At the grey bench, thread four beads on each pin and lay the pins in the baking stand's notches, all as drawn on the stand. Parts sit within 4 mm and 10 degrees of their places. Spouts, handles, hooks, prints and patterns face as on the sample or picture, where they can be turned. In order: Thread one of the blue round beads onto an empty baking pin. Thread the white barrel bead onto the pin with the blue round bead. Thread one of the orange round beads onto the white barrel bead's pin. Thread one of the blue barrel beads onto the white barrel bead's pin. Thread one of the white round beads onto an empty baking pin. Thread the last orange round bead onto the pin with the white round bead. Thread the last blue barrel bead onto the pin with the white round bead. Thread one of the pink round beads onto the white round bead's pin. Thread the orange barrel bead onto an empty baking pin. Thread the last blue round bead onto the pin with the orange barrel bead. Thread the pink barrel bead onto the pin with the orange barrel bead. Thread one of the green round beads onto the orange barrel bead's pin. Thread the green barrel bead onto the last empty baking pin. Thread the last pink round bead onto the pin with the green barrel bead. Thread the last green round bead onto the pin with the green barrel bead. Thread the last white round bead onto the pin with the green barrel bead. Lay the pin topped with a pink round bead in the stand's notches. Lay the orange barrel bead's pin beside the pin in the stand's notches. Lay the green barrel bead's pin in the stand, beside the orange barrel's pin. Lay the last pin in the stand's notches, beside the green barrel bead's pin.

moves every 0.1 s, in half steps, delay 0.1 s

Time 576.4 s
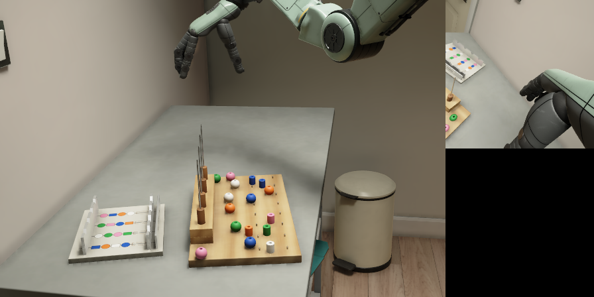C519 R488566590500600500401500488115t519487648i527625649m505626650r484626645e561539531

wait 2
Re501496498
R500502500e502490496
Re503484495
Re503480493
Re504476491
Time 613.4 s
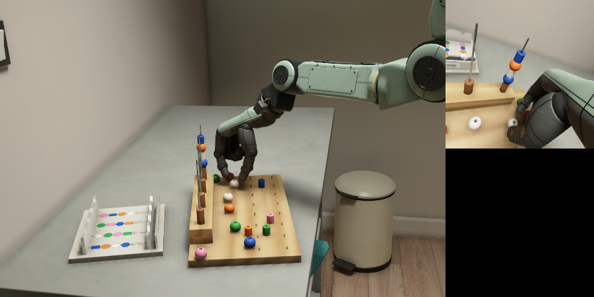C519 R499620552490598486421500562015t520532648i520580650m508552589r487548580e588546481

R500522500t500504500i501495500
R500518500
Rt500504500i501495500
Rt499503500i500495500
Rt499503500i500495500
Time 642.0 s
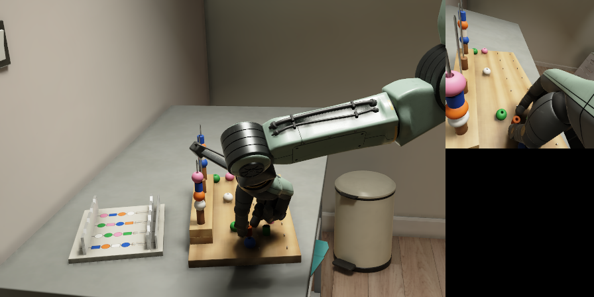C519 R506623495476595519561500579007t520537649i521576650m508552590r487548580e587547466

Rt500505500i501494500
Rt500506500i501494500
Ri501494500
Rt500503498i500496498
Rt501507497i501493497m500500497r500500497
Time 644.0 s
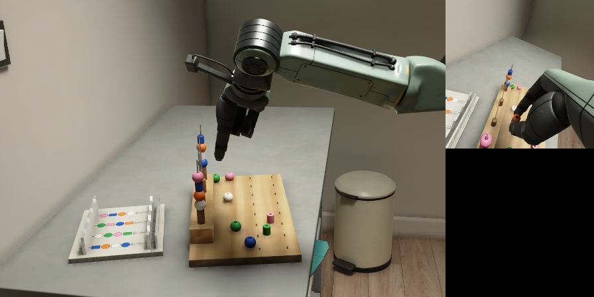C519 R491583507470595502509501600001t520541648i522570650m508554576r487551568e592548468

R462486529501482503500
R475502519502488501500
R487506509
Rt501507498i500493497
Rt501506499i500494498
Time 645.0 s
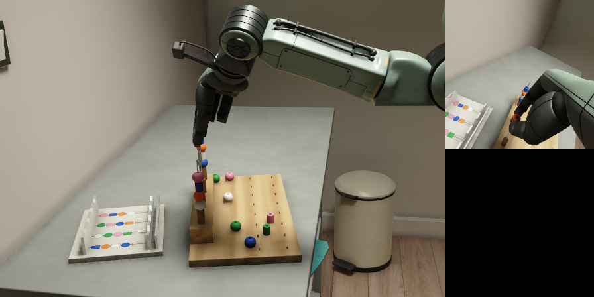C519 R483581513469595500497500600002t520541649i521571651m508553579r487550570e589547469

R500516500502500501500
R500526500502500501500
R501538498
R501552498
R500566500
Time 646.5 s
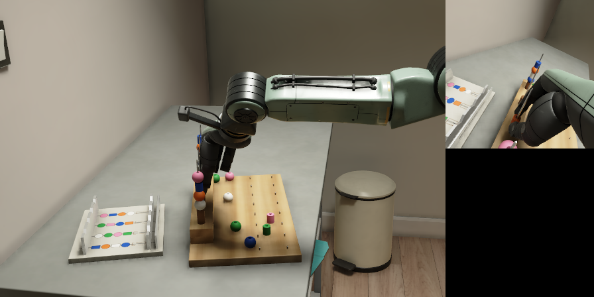C519 R483607513469595501497498600008t520537649i521575650m508553581r487550571e591547469

Rt500498500i500503500m500500503r500499506
R502498501m500500503r500499505
R513494500499500497500t500497500i500503499r500499504
R526490497501500494500m500500503
R538490485501500489500i499502500m500500503
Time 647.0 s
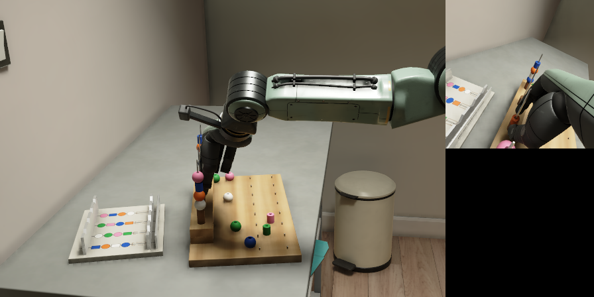C519 R485607513471596501497498600013t520534649i521579650m508553585r487548579e593548468

R546494469500498487500
R545506446499500484500m500500503
R540518426498500481500
R538522416499500479500
R538524416499500479500
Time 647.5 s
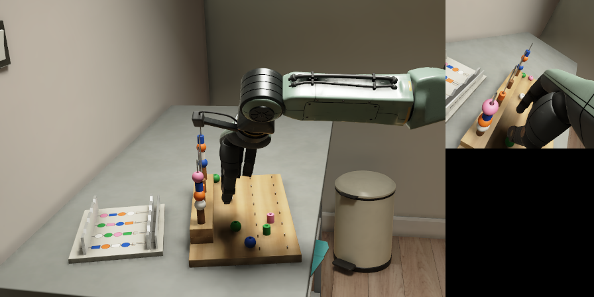C519 R498608499484599501497499600015t519532648i520581650m508552589r487548580e598548467

R532524427497500483500
R525526443496498485500
R514528465497498488500
R505530485498500490500
R500520496
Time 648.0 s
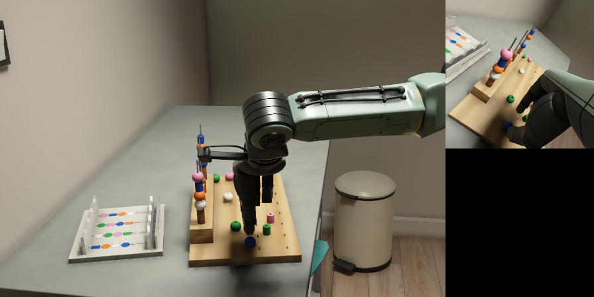C519 R505615484498600500496500600015t519532648i520580650m508552589r487548580e596548466

hold
hold
hold
hold
R500506500
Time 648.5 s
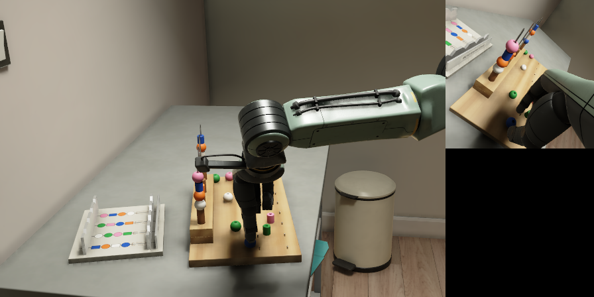C519 R505617484499600500496500600015t519532648i520580650m508552589r487548580e595548466

R500514500
R501520503
R501524503t500501500i500497500
R501522503501500498500t500505500i501494500
R501516503i501494500
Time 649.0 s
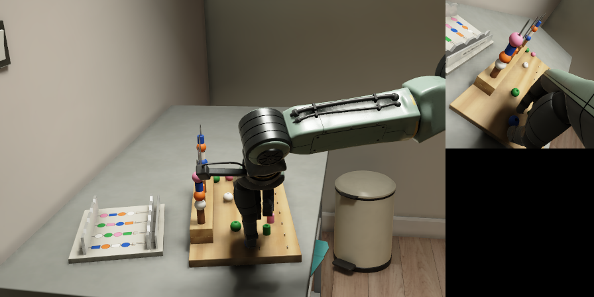C519 R506622484500600500497500600014t519532648i520579650m508552589r487548580e594548466

Rt500504500i501494500
Rt500504500i501494500
Rt500500499i500498499
Rt500504499i500494498m500500499r500500499
Rt500508498i501491497m500500496r500500497
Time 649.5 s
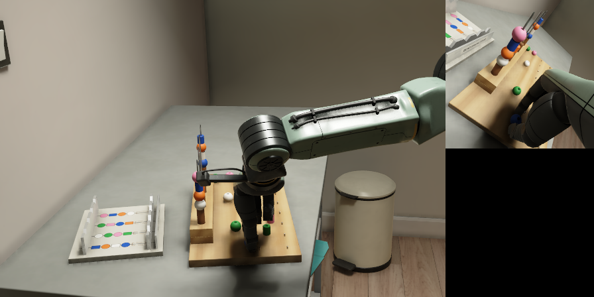C519 R506623485500600500496500600008t520536648i521574651m508552589r487548580e594548466

Rt501510498i502490497r500500496
R501498498m500500496
R500486500t501510497i501490497m500500496r500500496
R496466503m500500496
R487442514m500500496r500500497
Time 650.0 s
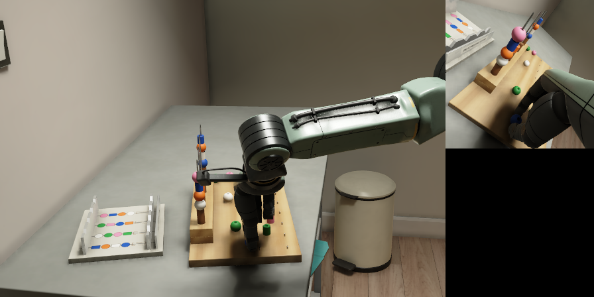C519 R505619485500600500496500600006t519537648i521572650m508553583r487548574e595548466

R478426527500498500500m500500496r500501497
R468422540500496500500
R459424549500494500500m500500497r500501497
R455426554m500501497r500501497
R455428554503496499500
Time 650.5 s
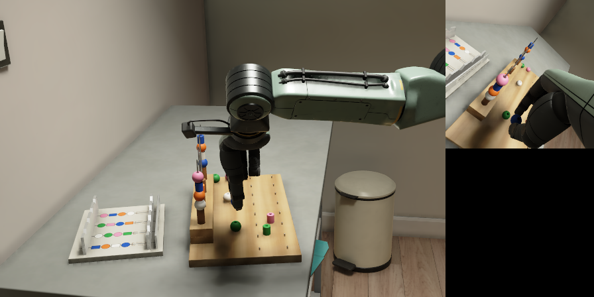C519 R497600494500600499493501600006t519537648i521572650m509553578r487549570e588547467

R455428552503494499500
R458430551500494500500t502510498r500502499
R463438546500496500500
R468454540502496501500
R471478533
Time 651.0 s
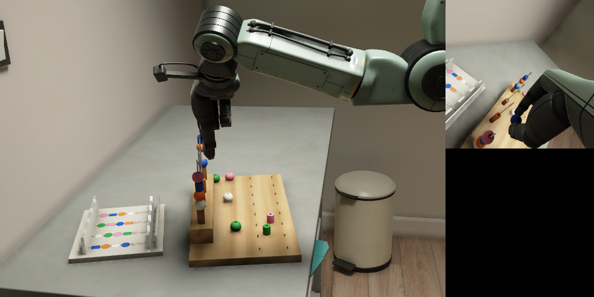C519 R485581509500600500488500599007t520537648i521572650m509554576r487552567e576545470

R477498525
R490504513
hold
hold
hold
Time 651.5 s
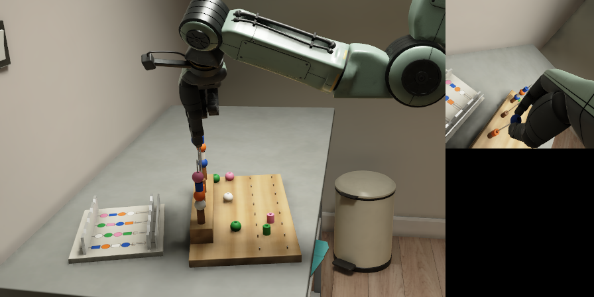C519 R482581513500600500488500599007t520537648i521572650m509554576r487552567e573544471

R502502501498500499500
R501506503496500498500
R501510503
R501512503498500499500
R502520501
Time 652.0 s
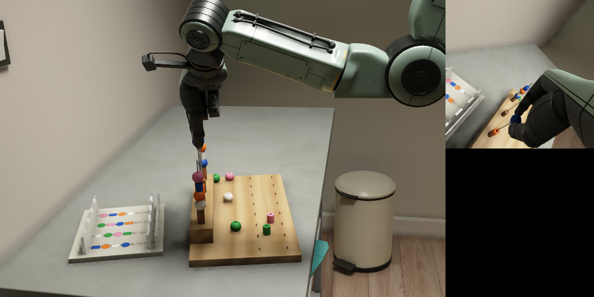C519 R483583513501600498488502599007t520537648i521572650m509554576r487552567e573544471

R500524500499500502500
R502522501499500506500
R502516501499500511500
R504516500499500517500
R507520499497500521500
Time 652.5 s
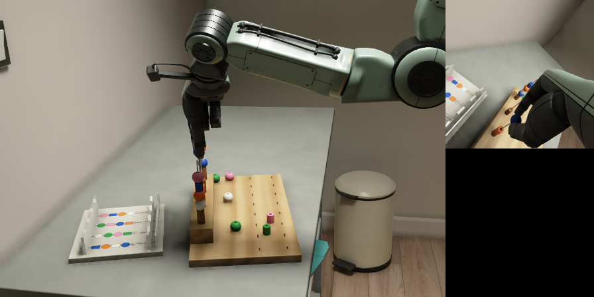C519 R482588513495600497488502599007t520537648i521572650m509554576r487552567e578545471

R506520501498502519500
R502522501498502513500
R500540500
R500554500t501508498i501493498
R500548500t500503499i500498499
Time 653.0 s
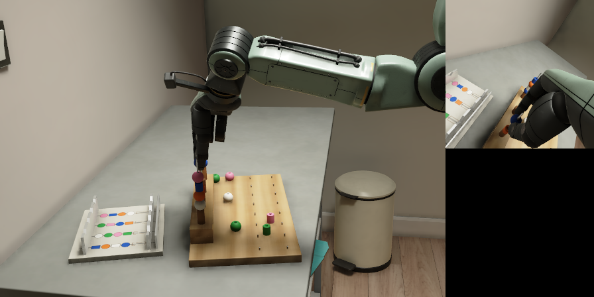C519 R483598513484599496488503599007t520537648i521573650m509554576r487552567e584547470

R500534500t500499500i500501500
R503516499
R503504499t500499500
R500500500t500499500i500501500
Rt500497500i499503500
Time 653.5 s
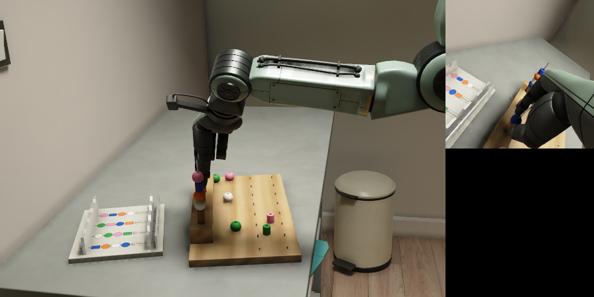C519 R483603513484599496488502599009t520535649i521574650m509554576r487552567e585547470

Rt500495500i499507500m500499503r500499503
Rt500496500i499506500m500497505r500499506
Rt500499500i500503500m499499509r500499506
Rt500503500i500498500m499500511r500498510
R511496501500504500500i500498500r500498507
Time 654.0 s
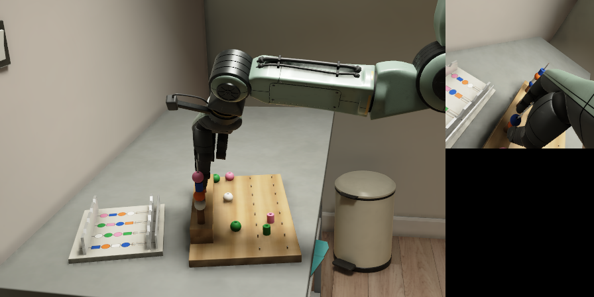C519 R483603513484599496488502599015t519531649i520581650m508552583r487550573e585547470

R523492502500512500500t501506499i501494499m500501503r500499503
R539490501502522501500t500502500i500498500m500500501r500500501
R553494496502532501500t500502500i500497500
R560508491500536500500t499498501i499501501m500500501
R562522485501536498500t500501500i500499500
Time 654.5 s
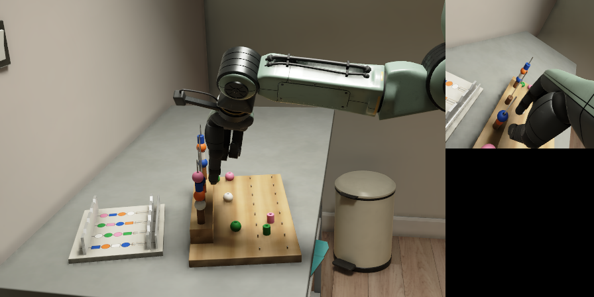C519 R493601513483598500508502600009t520536648i521576650m508552589r487549579e590547469

R561528483501538498500t499500500i500501500
R560530480501538498500t500501500i500500499
R560530482501536498500
R560532482501536498500
R552532485500534500500i500500501
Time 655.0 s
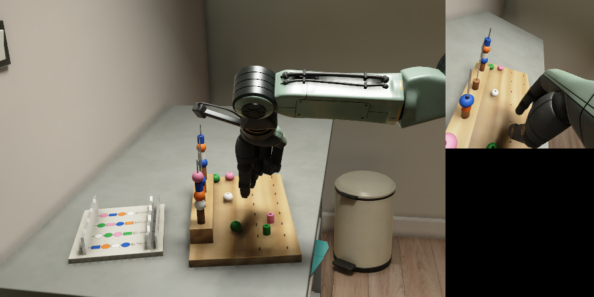C519 R510609508484599507542501591009t519536649i521576649m508553590r487549579e596548467

R537530487500530500500
R521530492501524498500
R505524498501516498500
R500514500498508499500
R500504500498502499500
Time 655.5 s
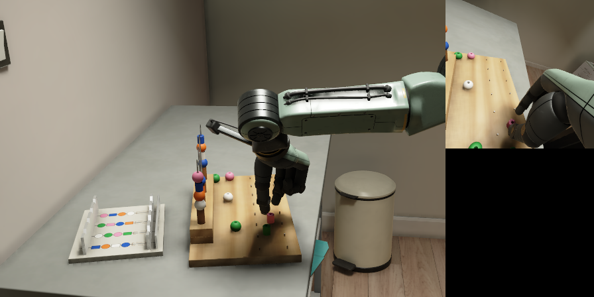C519 R517617506486598511561500579009t519536649i521577651m508552590r487549579e594548467

hold
hold
R498508499
R497516501
R499522502
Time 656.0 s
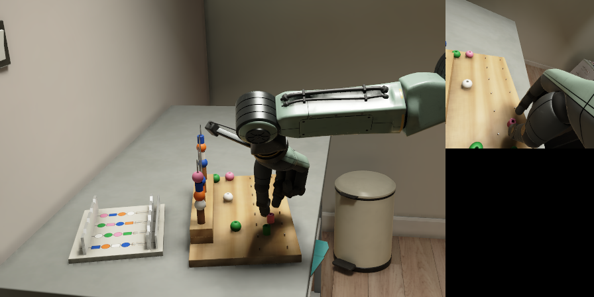C519 R517618506486599511562500579009t519536649i521577651m508552590r487549579e594548467

R499524502t500502500i500497500
R499522502t500505500i501493500
R499516502t500505500
Rt500505500i501493500
R500504500t500503500
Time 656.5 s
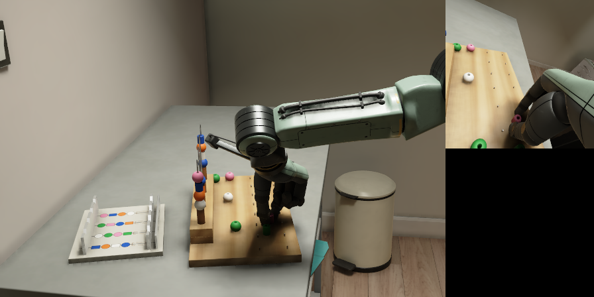C519 R517623507486598511562500579003t519539649i521572651m508552590r487549579e592548468

Rt501504499i501494498m500500499
Rt501508497i501491496m500500497r500500497
Rt502511496i502489495m500500496
Rm500500496r500500496
R502500501i502490497m500500496r500500497
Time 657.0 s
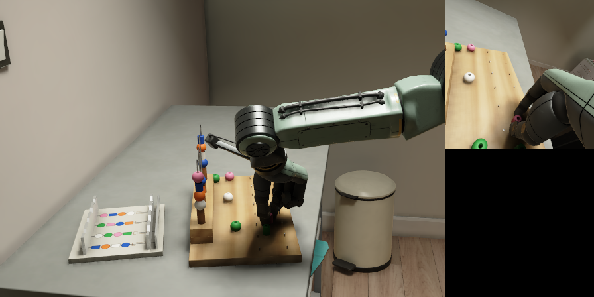C519 R517623507486598510562500579001t519540648i522569650m508553586r487549576e592548468

R500486500m500500496r500500497
R496466503500498500500t501509498i500492498m500500496r500500497
R483442503500490500500t501506499i500495499m500500496r500500497
R469426505500482500500t501505499m500500496r500501497
R454424509500474500500m500500498
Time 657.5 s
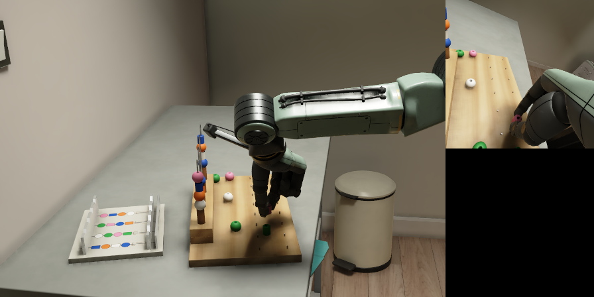C519 R514614507486599509557501582002t519540649i521570651m508553580r487549572e593548468

R442426510501468498500t502506499i501493498
R437426512502464501500t502508498i501492497m500501499r500501499
R437428512502464501500t501507498i501493498r500501498
R437428512500464500500t501508498i501493498
R437428512500464500500t501507498i501494498m500500499
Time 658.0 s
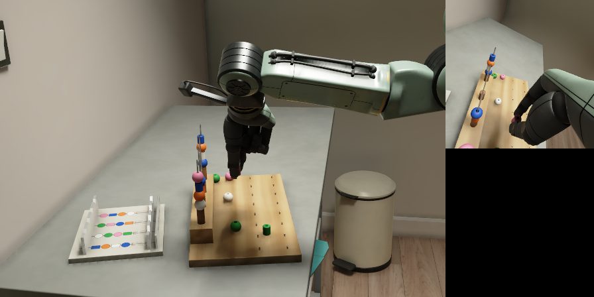C519 R496591510484599504525500597002t519540649i521570650m508554578r487551569e586547468

R444438511502468501500t501505499i501495499m500499500r500500501
R452452508501474503500m500499501
R459476507499484502500t501506498i501494498
R467496504t501505499i501494498m500500502r500499501
R481504502r500499501
